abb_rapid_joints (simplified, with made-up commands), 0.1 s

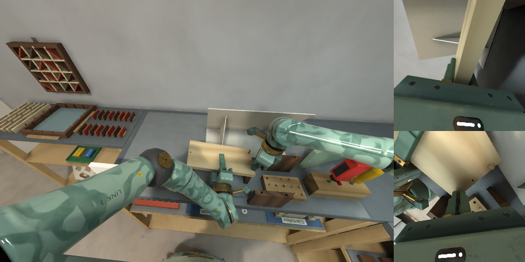R joints 78 48 -93 105 103 -84 22, 440 -200 122, 0 15 -99, 86 -50 -8, 6. L joints 68 -18 -140 70 43 -129 84, 477 -69 107, 100 2 0, 0 15 -99, 18. Torso joints 387. Base. Head 5 46. Camera 130 6 625, 70 6 -72, 8 -100 0
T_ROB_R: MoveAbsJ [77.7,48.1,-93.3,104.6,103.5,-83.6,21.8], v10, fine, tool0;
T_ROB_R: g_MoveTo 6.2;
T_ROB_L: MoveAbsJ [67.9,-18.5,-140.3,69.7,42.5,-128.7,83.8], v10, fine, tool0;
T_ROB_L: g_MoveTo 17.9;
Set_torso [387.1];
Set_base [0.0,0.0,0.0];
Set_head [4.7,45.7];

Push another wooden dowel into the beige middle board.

T_ROB_R: MoveAbsJ [77.7,48.2,-93.3,104.7,103.4,-83.5,21.8], v20, fine, tool0;
T_ROB_R: g_MoveTo 0.3;
T_ROB_L: MoveAbsJ [68.1,-18.4,-140.4,70.1,42.5,-128.8,83.7], v20, fine, tool0;
T_ROB_L: g_MoveTo 0.3;
